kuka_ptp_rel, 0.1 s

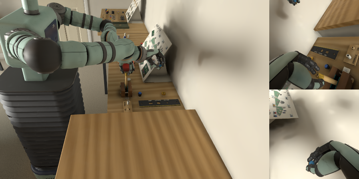R joints 96 80 -93 110 -156 27 -129, 605 -224 282, 57 2 -82, 67 57 48, 4, tips 13 31 104, 21 47 105, 5 48 105. L joints 74 28 -65 107 71 -102 101, 466 -45 143, 0 0 -100, -94 34 0, 21, tips 13 -22 105, 20 -54 106, 5 -56 105. Torso joints 267. Base. Camera 429 -927 673, 8 80 -59, 100 -7 3

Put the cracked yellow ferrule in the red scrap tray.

R: GRIP(0.0)
L: PTP_REL {A1 -0.25, A2 -0.11, A3 -0.17, A4 -0.08, A5 -0.42, A6 0.20, A7 -0.04}
L: GRIP(11.9)
L: SET_thumb({thumb_x 0.0, thumb_y -0.9, thumb_z 0.0})
L: SET_index({index_x 0.0, index_y 1.5, index_z 0.1})
L: SET_middle({middle_x 0.0, middle_y 1.3, middle_z 0.1})
